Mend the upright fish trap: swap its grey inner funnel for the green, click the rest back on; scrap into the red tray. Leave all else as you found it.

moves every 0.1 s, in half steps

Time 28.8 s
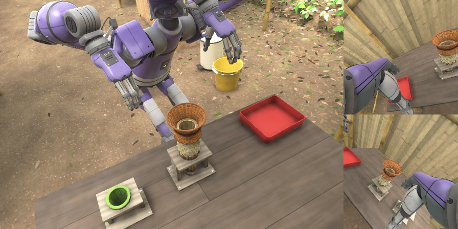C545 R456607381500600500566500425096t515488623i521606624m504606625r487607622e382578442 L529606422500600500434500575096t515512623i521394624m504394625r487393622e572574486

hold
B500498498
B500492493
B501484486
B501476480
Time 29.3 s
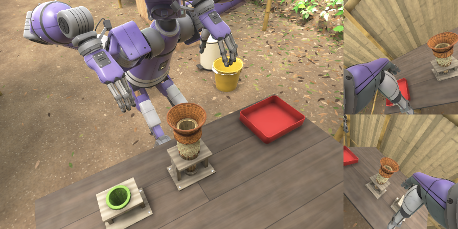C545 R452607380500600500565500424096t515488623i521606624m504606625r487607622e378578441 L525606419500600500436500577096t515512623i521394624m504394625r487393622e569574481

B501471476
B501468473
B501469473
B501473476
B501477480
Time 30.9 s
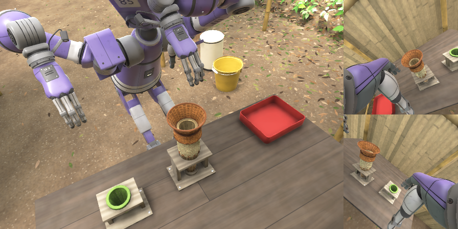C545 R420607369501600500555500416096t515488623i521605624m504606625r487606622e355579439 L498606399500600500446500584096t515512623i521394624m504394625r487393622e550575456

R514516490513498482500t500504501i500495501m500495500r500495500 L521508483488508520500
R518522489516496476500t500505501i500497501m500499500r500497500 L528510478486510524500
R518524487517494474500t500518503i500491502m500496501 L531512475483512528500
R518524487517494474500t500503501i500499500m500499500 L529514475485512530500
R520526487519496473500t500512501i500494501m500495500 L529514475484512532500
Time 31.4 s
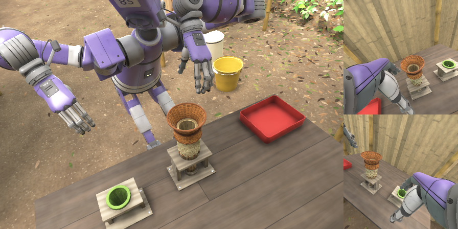C545 R426613366522596516559500419078t515503626i521595627m504599626r488600622e352588431 L504609393475596487454500589096t515512623i521394624m504394625r487393622e564588462

R520526487521496473500t501521500i500489501m500493500 L531514473485512530500
R520526487521494473500t501526499i499486501m500492500 L531516473487512530500
R523526486519494475500t500484498i500508498m500503500 L529514475487510530500
R527530484521496475500 L531514475486510532500e529560531
R533530483521496475500 L531516473486512532500e523556530
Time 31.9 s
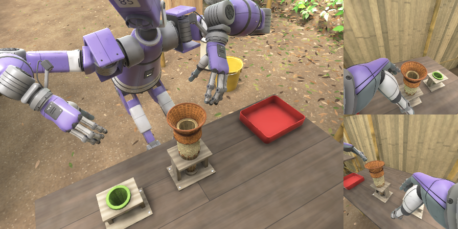C545 R432619364542585533562500422068t515510627i521591627m504595626r488600622e351598422 L510611386450584480463500593096t515512623i521394624m504394625r487393622e573605470

R542530479521494475500 L529516473489512531500
R551532476521494475500 L531516473490510533500
R562532472520496477500 L529516473490510533500
R575532468520496477500 L531516473490512533500
R581530465516496480500 L529516471493512531500
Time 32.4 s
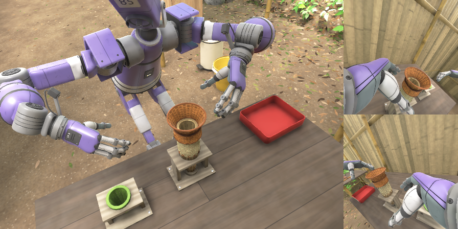C545 R449627357558563552566500425088t515495625i521598625m504598626r488600622e357611406 L518615378423560480475500597096t515512623i521394624m504394625r487393622e576620474

R583526466513498486500 L527518470493510531500
R589526469510498490500 L525518472492510533500
R590526475508500491500 L523518472494512534500
R590530487506500491500 L513520470494512534500
R588534497506500491500 L497522471495510532500
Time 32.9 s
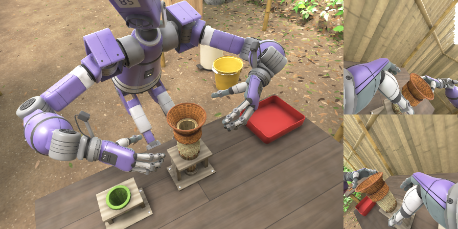C545 R470633350563552558568501427088t515495625i521598625m504598626r488600622e373630389 L524619371408536486485500599096t515512623i521394624m504394625r487393622e572635469

R583538512505500495500e543532475 L470522473498508526500
R573536525503500496500e531520483 L451520477499506520500
R552528527 L448516485498504512500
R532522524 L457510492
R516512513 L474504498
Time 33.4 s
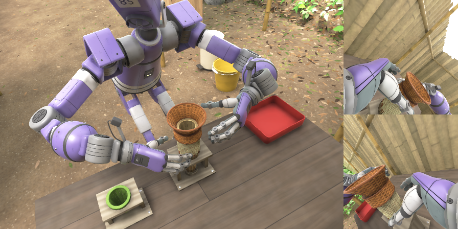C545 R490643355564547560568500427088t515495625i521598625m504598626r488600622e381636384 L513623365402518491491500600096t515512623i521394624m504394625r487393622e566644463

R505504505 L490502500
hold
hold
R507506507 L486500498
R517510517 L470502497e499496496
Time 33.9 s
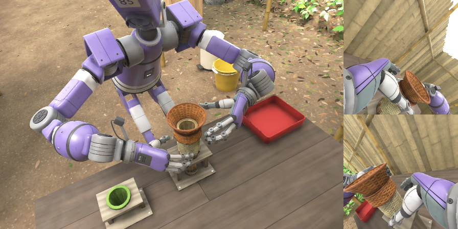C545 R491643356564547560568500427088t515495625i521598625m504598626r488600622e381637384 L512623365402518491491500600096t515512623i521394624m504394625r487393622e566644462

R524514524 L458504497e497496493
R528516525t500501500i500497500m500498500r500497500 L454504496t500498501i500502501m500503500r500503500e495498491
R525516523t500507500i500492500m500492500r500492500 L458504497t500492501i500508501m500508500r500508500e493500491
R519512518t500510500i500488500m500489500r500488500 L466504496t500489501i500511501m500512500r500512500e495500493
R510506512t500509500i500489500m500488500r500488500 L480502497t500488500i500512500m500512500r500512500
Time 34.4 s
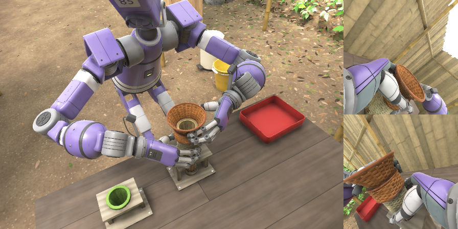C545 R498647362564547560568500427074t515502625i521590625m504591626r488592622e383638383 L500625364402518491491500600087t515504624i521403626m504402625r488401622e565643460

Rt500509499i500490500m500489500r500489500 L494500499t500488500i500511500m500512500r500512500
Rt500504500i500496500m500498499r500496500 Lt500501500i500511500m500503500r500512500
Rt501523499i500488500m500494499 Lt500489501i500503501r500501500
Rt502541494i499479498m500490498r500495500 Lt501468499i500510500m500506499r500502500
Rt503546491i499475497m500487498r500494500 Lt503450493i499519499m500511499r500504500
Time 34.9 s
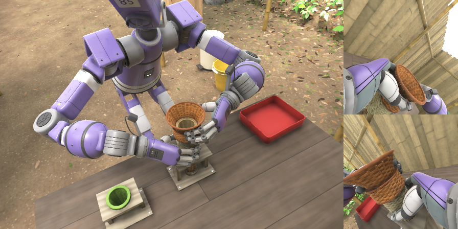C545 R498648363565547560568500427066t515506625i521586626m504587625r487586622e384639383 L499625363402518491491500600076t515500624i521410626m504407625r487408621e565643460

Rt503546489i499472495m500484497 Lt503449491i499525498m500514499r500507500
Li500526498m500516499r500508500
Rr501493499 Lt503451490m500517498
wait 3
R498502500 L500496500
R500506500 L500492500
R500508500 L500488500
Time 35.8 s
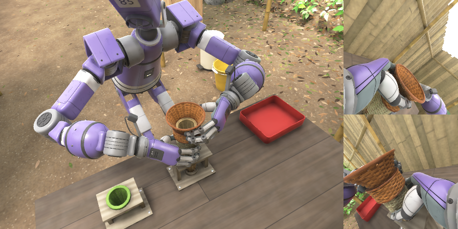C545 R498648363564547560569500427065t516507625i521586625m504587625r488586621e384639383 L499625363402518492491500600074t515498624i520410625m504407625r487408621e564643459

R498510500 L502484500
R498514500 L502482500
L500482500
R498512502 L500494500
hold
